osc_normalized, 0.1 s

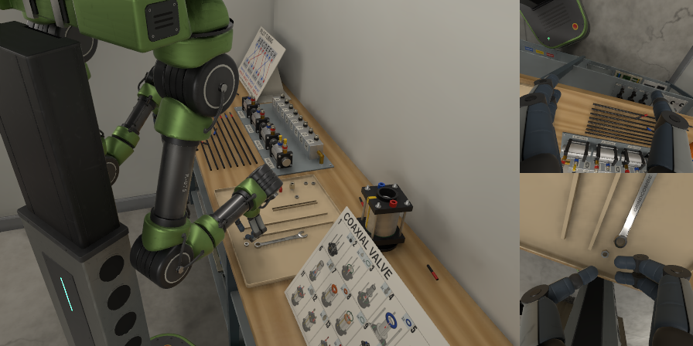R 298 -155 911, 0 0 -100, -12 -99 0, 20, tips 0 -19 129, 12 18 131, -12 18 130. L 414 320 1040, 0 0 -100, 42 91 0, 126, tips 0 75 145, 12 -74 147, -12 -74 147. Base. Camera -461 -785 1780, 66 51 -55, 61 -79 1

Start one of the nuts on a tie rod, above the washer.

[-0.006, 0.003, -0.013, 0.000, 0.001, -0.118, 0.72, 0.000, -0.013, 0.006, 0.000, 0.000, 0.000, 0.000, 0.006, 0.006, 0.000, 0.000, 0.000, 0.000, 0.000, 0.000, -1.00, 0.000, 0.000, 0.000, 0.000, 0.000, 0.000, 0.000, 0.000, 0.000, 0.000, 0.000, 0.000]
